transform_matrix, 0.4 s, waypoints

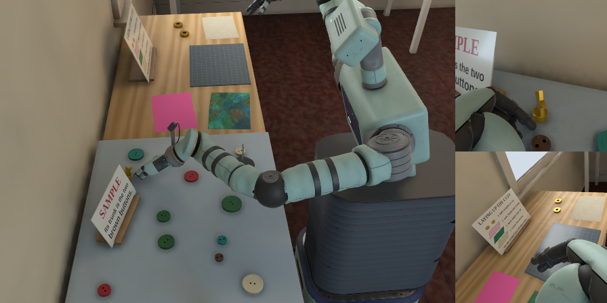R 403 -345 326, 74 41 -54, 24 -90 -36, 81, tips 13 -10 103, 18 89 104, 3 90 105. L 772 37 14, 48 -50 -72, -72 -70 0, 22, tips 13 -15 104, 13 -63 105, 5 -37 62. Base. Camera 579 1051 994, -4 -74 -67, -100 7 -1
right matrix: 0.634 0.239 0.735 0.403 -0.134 -0.903 0.409 -0.345 0.761 -0.358 -0.541 0.326; gripper: 0.081; thumb: 0.013 -0.010 0.103; index: 0.018 0.089 0.104; middle: 0.003 0.090 0.105
left matrix: 0.503 -0.719 0.480 0.772 -0.516 -0.695 -0.501 0.037 0.694 0.004 -0.720 0.014; gripper: 0.022; thumb: 0.013 -0.015 0.104; index: 0.013 -0.063 0.105; middle: 0.005 -0.037 0.062
base: 0.000 0.000 0.000

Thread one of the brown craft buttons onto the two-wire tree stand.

right matrix: 0.633 0.240 0.736 0.403 -0.133 -0.903 0.409 -0.344 0.763 -0.357 -0.540 0.326
left matrix: 0.501 -0.719 0.482 0.772 -0.516 -0.695 -0.501 0.036 0.695 0.003 -0.719 0.011; gripper: 0.013; thumb: 0.013 -0.024 0.104; index: 0.013 -0.055 0.105; middle: 0.006 -0.037 0.062
base: 0.000 0.000 -0.001
